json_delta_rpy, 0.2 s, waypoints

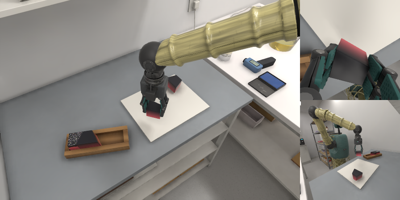R 665 -62 989, 0 -1 -100, -63 -78 0, 54. Camera 247 110 1568, 60 -22 -76, -37 -93 -2

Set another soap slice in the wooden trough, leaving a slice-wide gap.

{"arm": {"position": {"x": -1.9, "y": 22.3, "z": 0.0}, "rotation": {"roll": 0.2, "pitch": 0.1, "yaw": 17.8}, "grip": 0.39}}
